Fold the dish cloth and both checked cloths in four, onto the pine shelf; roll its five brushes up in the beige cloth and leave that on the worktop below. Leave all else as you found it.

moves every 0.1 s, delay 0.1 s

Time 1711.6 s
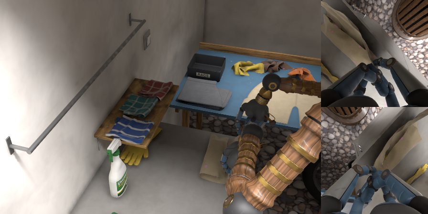C536 R595804611464593490410468530000t500494675i475500612m500512679r517500645e723737598 L574806551486595528593522471000t500507677i474500610m499489678r517500641e557725432

R492495503499499495500 L492496502500503497500
R492496503499499495500 L493496502500503497500
R492496502499499495500 L493497501500502497500
R493496501499499496500 L493497501500501497500
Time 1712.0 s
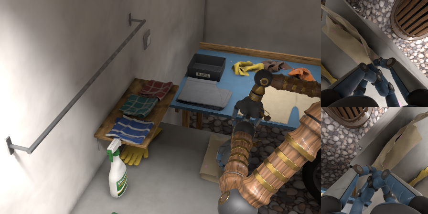C536 R591802613472595487407477529000t500494675i475500612m500512679r517500645e713742600 L569804553493596528593517466000t500507677i474500610m499489678r517500641e553722432

R493497501499500496500 L494497502499501497500
R494498502499500496500 L495497502499501498500
R494498502499499497500 L494498501499500498500
R495498502500499497500 L495499501499500498500
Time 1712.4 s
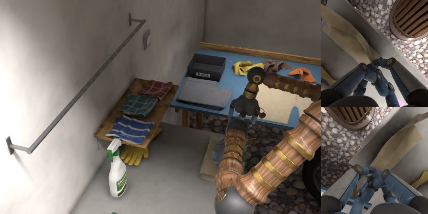C536 R588801614477596485406482529000t500494675i475500612m500512679r517500645e705746600 L567803554497596528593513465000t500507677i474500610m498489678r517500641e551720433

R496498500500499497500 L496498501500501498500
R496498500499500497500 L497499500500501498500
R497499501 L497499500
R499499500500500499500
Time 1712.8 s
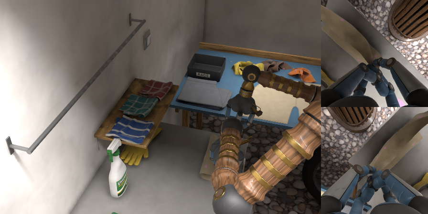C536 R586801614482597483405487528000t500494675i475500612m500512679r517500645e698748599 L565803554500596526593510464000t500507677i474500610m498489678r517500641e549719434

L500499500500500500500
hold
hold
hold
hold
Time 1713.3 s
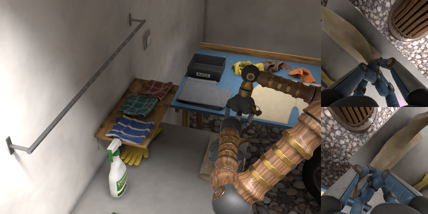C536 R585801614483597484405488528000t500494675i475500612m500512679r517500645e697749599 L564803555501596526593509464000t500507677i474500610m498489678r517500641e549719434

hold
hold
hold
hold
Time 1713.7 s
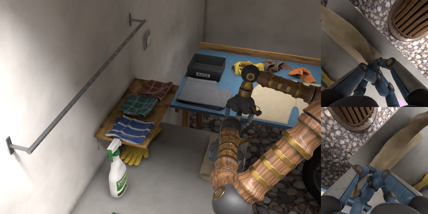C536 R585801614483597484405488528000t500494675i475500612m500512679r517500645e697749599 L564803555501596526593509464000t500507677i474500610m498489678r517500641e549719434

hold
hold
hold
hold
hold
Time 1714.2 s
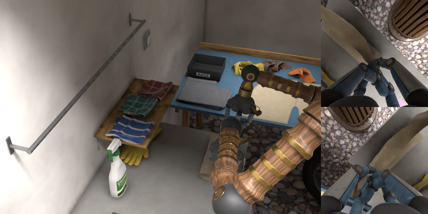C536 R585801614483597484405488528000t500494675i475500612m500512679r517500645e697749599 L564803555500596526593509464000t500507677i474500610m497489678r517500641e549719434

hold
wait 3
Re499499506
Re501497513
Re503495517 Le497497502
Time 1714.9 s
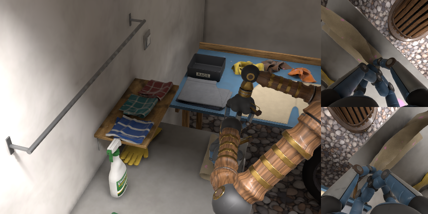C536 R585801615483597484405488528000t500494675i475500612m500512679r517500645e697748600 L564803554500596526593509464000t500507677i474500610m497489678r517500641e549719434

R500500500e503494519
Re503493520
Re503493521
Re503492522
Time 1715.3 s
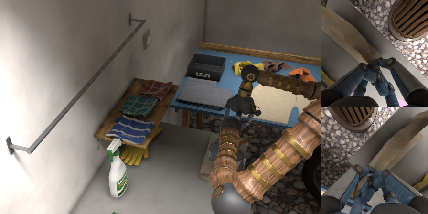C536 R585801615483597484405488528000t500494675i475500612m500512679r517500645e699746608 L564803555500596526593509464000t500507677i474500610m497489678r517500641e548719434

Re503492522
Re502491522
Re502490522
R501499499e501489523
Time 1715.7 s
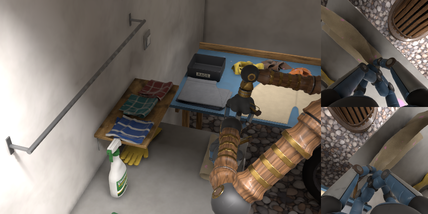C536 R585801615483597484405488528000t500494675i475500612m500512679r517500645e701742618 L564803555500596526593509464000t500507677i474500610m497489678r517500641e548719434

Re501488524
Re500488524
Re499488524
Re498487524
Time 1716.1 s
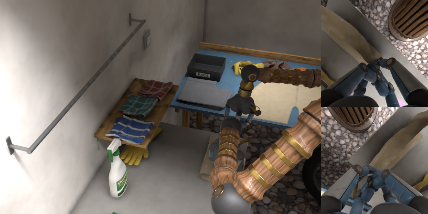C536 R585801615483597484405488528000t500494675i475500612m500512679r517500645e702736629 L564803555500596526593509464000t500507677i474500610m497489678r517500641e548719434

Re497486524
Re496485525
Re495486523
R498499500499499500500 L499499499500500499500
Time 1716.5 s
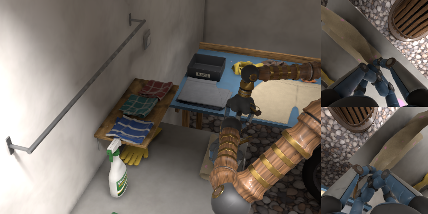C536 R585801615483597484405488528000t500494675i475500612m500512679r517500645e701730640 L564803555500596526593509464000t500507677i474500610m497489678r517500641e548719434

R496499501499499499500 L498499500499500498500
R494499500499499497500 L497499500499501498500
R493499501499499497500 L496499500499501497500
R493499502499500497500e483502504 L495499501499501497500
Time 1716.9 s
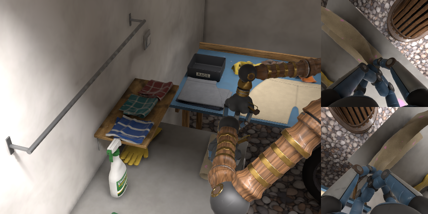C536 R584801615485597483404490527000t500494675i475500612m500512679r517500645e697729643 L563803555502597525593507464000t500507677i474500610m497489678r517500641e548718435

R492499502499500496500 L495499501499501497500
R491500502498499496500 L495499501499501496500
R491500502498499496500 L493499501499501496500
R491500503498499496500 L492499501499501496500
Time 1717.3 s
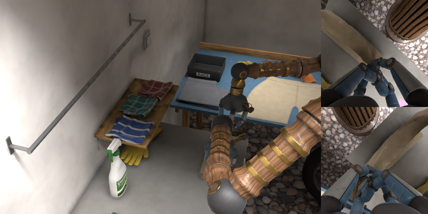C536 R580801617491597480404497526000t500494675i475500612m500512679r517500645e689730645 L561803556508597523592501462000t500507677i474500610m497489678r517500641e546717437

R490500502498498496500 L493500501499501496500
R490500502499498495500 L492500502499501495500
R491501502499499495500 L492501502499501495500
R491503503498499495500 L491503502498502495500
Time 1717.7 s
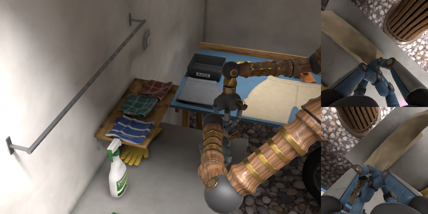C536 R575801618499597476403505524000t500494675i475500612m500512679r517500645e680731646 L557803557515596521592494461000t500507677i474500610m497489678r517500641e544715440

R491504502498499495500 L491505502498502495500
R491505502499499495500 L491505502499501495500e494497511
R491506502499499496500 L492506501499501495500
R492506502499499496500 L492506501499501495500
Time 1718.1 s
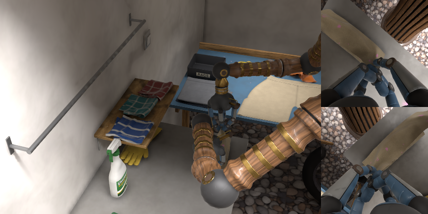C536 R571804620508596473403514522000t500494675i475500612m500512679r517500645e670732647 L554805558524595518590486459000t500508677i474500610m497489678r517500641e541714444

R494505501498499496500 L494506501499501495500
R494505501498499496500 L495506501499501496500
R494505501499499497500 L495505501500501497500
R495505500499499497500 L495505501500501497500
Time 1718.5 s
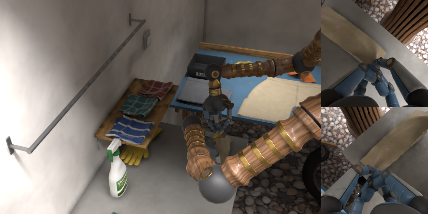C536 R568806621515594471404521520000t500494675i475500612m500512679r517500645e662731648 L550808559531594516588478457000t500508677i474500610m497489678r517500641e541715448

R496504501499499497500e486504492 L496505500499501497500
R497503500e491515477 L497504500499501497500
R500502499500500499500e495522468 L498503499500501498500
R502501498e496515478 L499502498
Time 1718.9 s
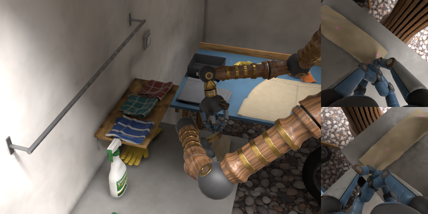C536 R566808621519593469405525518000t500494675i475500612m500512679r517500645e657734644 L549810560536592514586474457000t500508677i474500610m497489678r517500641e541715452

L500500499500500500500
hold
hold
hold
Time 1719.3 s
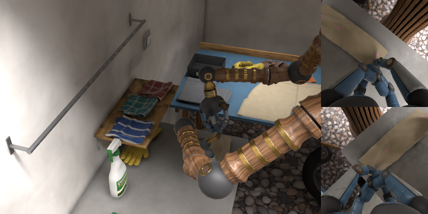C536 R566809621519593469405526518000t500494675i475500612m500512679r517500645e657738638 L548811560537592514585472456000t500508677i474500610m497489678r517500641e541715452

hold
hold
hold
hold
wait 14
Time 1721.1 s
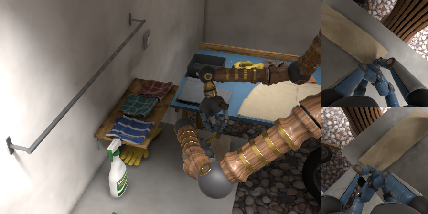C536 R566809621519593469405526518000t500494675i475500612m500512679r517500645e657738638 L548811560537592514585472456000t500508677i474500610m497489678r517500641e541715452

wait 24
L500500499
R501499499501500501500 L499500499
L499500499
R500499499501500501500 L499500499
R500500499501500502500 L498501500500500501500
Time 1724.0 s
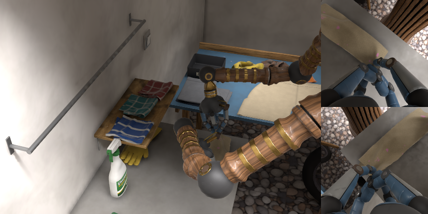C536 R566809621519593470405525518000t500494675i475500612m500512679r517500645e658738638 L547811560537592514585472456000t500508677i474500610m497489678r517500641e541715453

R500500499500501502500 L497501500
R500500500500501502500 L497501500
R499500500501500502500 L497501500
R499500499501500502500 L498501500501499501500
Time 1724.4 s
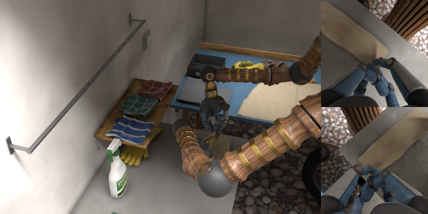C536 R565809622516594470404522519000t500494675i475500612m500512679r517500645e659739637 L546812561536592514586473456000t500508677i474500610m497489678r517500641e540715453

R499500499501501502500 L497501500
R499500500 L497501500
R499501500501500501500 L497501500500500501500
R498501500501500502500 L496502500
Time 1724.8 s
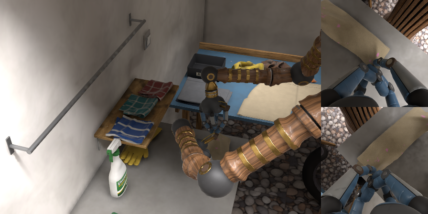C536 R565810622513595471404520520000t500494675i475500612m500512679r517500645e660739637 L545813561535592515586474456000t500508677i474500610m497489678r517500641e541715454

R498502500 L496502500
R498502500501501501500 L497502500
R499502500 L498501500500500501500
R499501499500500501500 L499501500
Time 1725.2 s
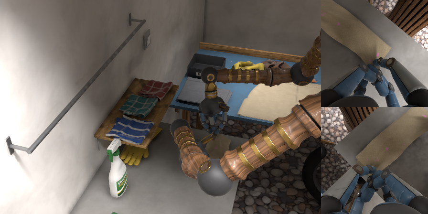C536 R563811622511595472404518521000t500494675i475500612m500512679r517500645e660739636 L542814562535593515586474456000t500508677i474500610m497489678r517500641e540715455

R499500499500500501500 L499501499
hold
hold
L501499499
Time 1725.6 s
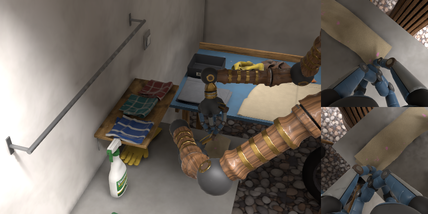C536 R562812623511596472404517521000t500494675i475500612m500512679r517500645e660739636 L542815562534593514586475457000t500508677i474500610m497489678r517500641e540715455

hold
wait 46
L500499499
R500499499500500501500 L499500500501500501500
R499499499 L498500500e497497502
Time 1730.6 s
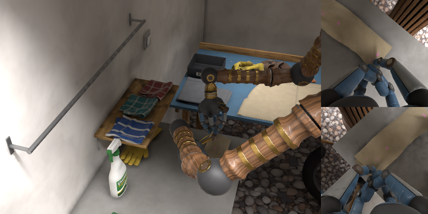C536 R562812623510596472404517521000t500494675i475500612m500512679r517500645e660739636 L541814562534593515587475456000t500508677i474500610m497489678r517500641e540715455

R499500500501500501500 L498500499
R498500500 L497499499
R498500500501501501500 L498500500
R497500500501501502500 L498500500500499501500
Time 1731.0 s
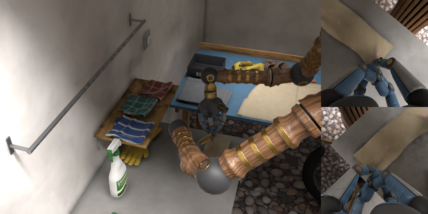C536 R561812623509596473404515521000t500494675i475500612m500512679r517500645e659739636 L540815563533593515587476456000t500508677i474500610m497489678r517500641e540714456

R497500500 L498500500
R498500500500500501500 L497500500
R498500500500500501500 L497501500500500501500
R498501500 L497501500
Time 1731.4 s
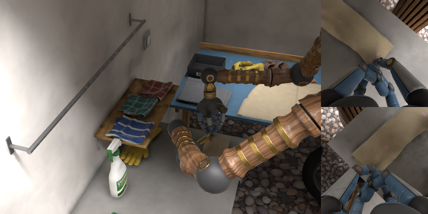C536 R560812623507596473403513522000t500494675i475500612m500512679r517500645e659740636 L539815563532593515587477457000t500508677i474500610m497489678r517500641e540714457

R498501500501500501500 L497501500501500501500
R498501500 L498501500
R498500500 L498501499
R498500500500500501500 L498500499500500501500
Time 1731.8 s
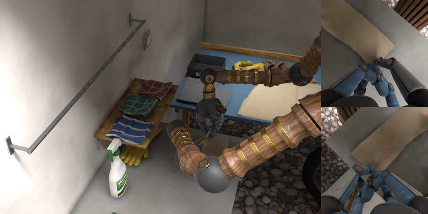C536 R558813624506596474403512522000t500494675i475500612m500512679r517500645e659739636 L537816564532594516587478457000t500508677i474500610m497489678r517500641e540715457

R499500499 L499500500
hold
hold
hold
hold
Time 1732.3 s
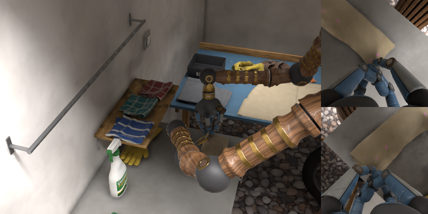C536 R558813624506596474403512522000t500494675i475500612m500512679r517500645e658739636 L537816564531594516588478457000t500508677i474500610m497489678r517500641e540715458

R501500499
R500501499501500501500 L501500499501499502500
R500502499 L501501499501499503500
R501502499501501502500 L501501498501499503500
R501502499 L500501498501499503500
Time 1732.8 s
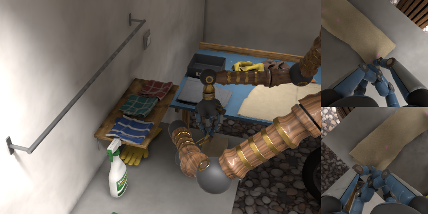C536 R557814624505597475403510523000t500494675i475500612m500512679r517500645e659740636 L537817564528594517589481458000t500508677i474500610m497489678r517500641e540715457

R501502499 L501500499501499503500
R501502499500500501500 L501500499
hold
hold
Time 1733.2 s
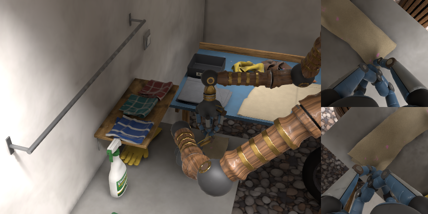C536 R557816624502597475403509523000t500494675i475500612m500512679r517500645e660740635 L536817564525595518590485458000t500508677i474500610m497489678r517500641e540715455

hold
Rm500506501
hold
Rm500506501
Rm500506501
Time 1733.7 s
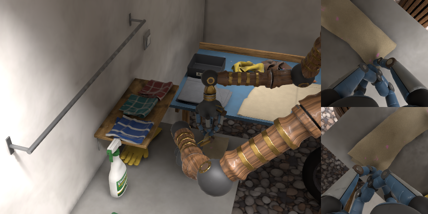C536 R557816624502597475403508523001t500496674i475500612m500516680r517500645e660740635 L536817564525595518590485458000t500508677i474500610m497489678r517500641e541715455

Rm500506501
Rm500506500
Rm500506500
Rm500506500
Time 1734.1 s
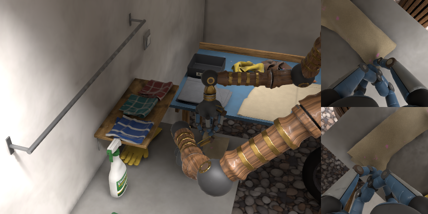C536 R557816624502597475403508523007t500496674i475500612m500522680r517500645e660740635 L536817564525595518590485458000t500508677i474500610m497489678r517500641e541715455

Rm500506500
Rm500506500
Rm500506500
Rm500506500
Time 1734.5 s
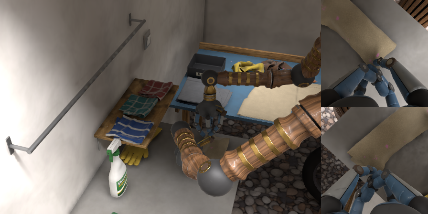C536 R557816624502597475403508523013t500496674i475500612m500529680r517500645e660740635 L536817564525595518590485458000t500508677i474500610m497489678r517500641e540715455

Rm500506499
Rm500506499
Rm500506499 Lm503505497
Rm500506499 Lm503494501
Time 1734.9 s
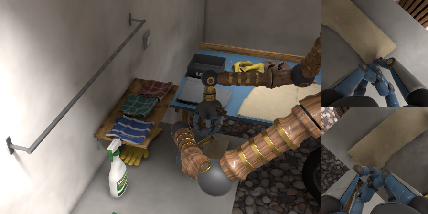C536 R557816624502597475403508523020t500496674i475500612m500536679r517500645e660740635 L536817564525595518590485458000t500508677i474500610m497489678r517500641e540715455

Rm500507500
Rm500508500 Lm503494501
Rm500507500 Lt500497498m501494501
Lm501494501
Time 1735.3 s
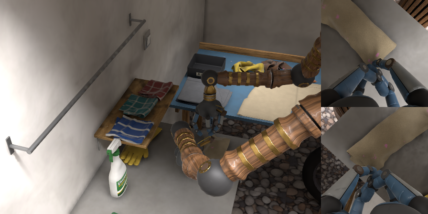C536 R557816624502597475403508523028t500496674i475500612m500544679r517500645e660740635 L536817564525595518590485458000t500503674i474500610m500483679r517500641e540715455

Lm500494500
Lm500494500
Lm500494500
Lm500494500
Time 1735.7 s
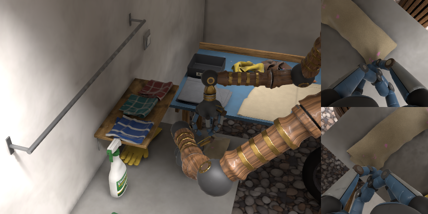C536 R557816624502597475403508523031t500496674i475500612m500547679r517500645e660740635 L536817564525595518590485458006t500502673i474500610m500476679r517500641e540715455

Lm500494500
Lm500494500
Lm500494500
Lm500494500
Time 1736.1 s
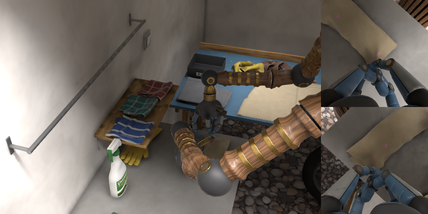C536 R557816624502597475403508523031t500496674i475500612m500547679r517500645e660740635 L536817564525595518590485458013t500502673i474500610m500469679r517500641e540715455

Lm500494499
Lm500494499
Lm500493500
Lm500492501
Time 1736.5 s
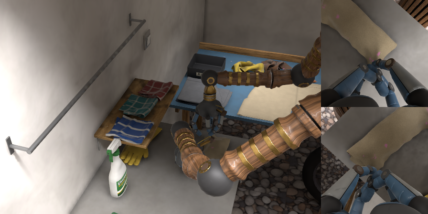C536 R557816624502597475403508523031t500496674i475500612m500547679r517500645e660740635 L536817564525595518590485458019t500502673i474500610m500463678r517500641e540715455

Lm500491501
hold
Lm500496500
hold
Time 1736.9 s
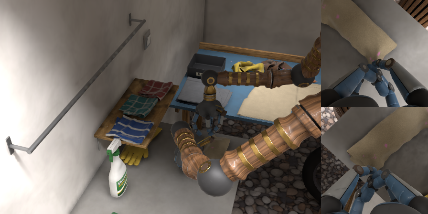C536 R557816624502597475403508523031t500496674i475500612m500547679r517500645e660740635 L536817564525595518590485458028t500502673i474500610m500454679r517500641e540715455

hold
R501495499501500501500 L501495499500500501500
R501491499501501502500 L501491498500499502500
R502489500501501502500 L501489497501499503500
R503488501501501503500 L501488497501500503500
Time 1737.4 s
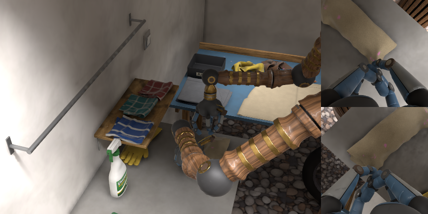C536 R557814624501597476403507524031t500496674i475500612m500547679r517500645e661741634 L536816564524595518590485459029t500502673i474500610m500453679r517500641e540715454

R503488501501501503500 L500488497501500503500e496493495
R503488502501500503500 L500488496501499503500e496493493
R503489503500500503500 L500488495501499503500
R504489504499501504500 L501489494501499503500
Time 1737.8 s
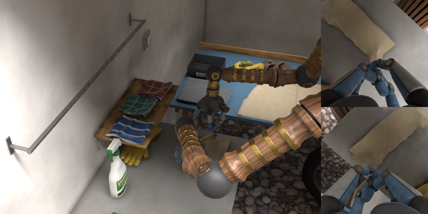C536 R558809625497597477403503525031t500496674i475500612m500547679r517500645e665741634 L536811563519596520591490459029t500502673i474500610m500453679r517500641e539713450

R507490505498501504500 L503489492502499504500
R510490506498501504500 L504488489502500504500
R513489508498502505500 L505488488502500504500
R515489510498502505500 L506488486502499505500
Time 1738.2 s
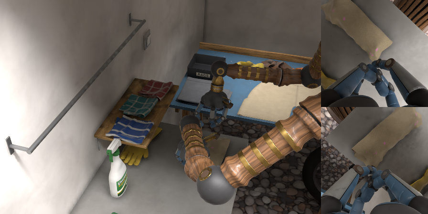C536 R560805628490596475404496526031t500496674i475500612m500547679r517500645e672741633 L536806560513597523592497460029t500502673i474500610m500453679r517500641e540712443

R517490510498501505500 L508489484502499505500
R518492511498501505500 L508489483502500504500
R520493513498501505500 L509491483502500504500e504496480
R520493512498501506500 L510492483502499505500e505496480
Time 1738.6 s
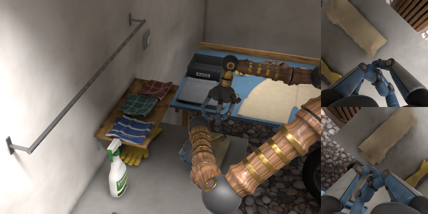C536 R567800633481594473405489529031t500496674i475500612m500547679r517500645e683741631 L539801553505596526592505461029t500502673i474500610m500453679r517500641e542711433

R521495512498502505500 L510492483502499505500
R520497511497502505500 L511493483501500505500
R519499510497500505500 L511496483501500505500
R518500509496500505500 L510497485502499504500
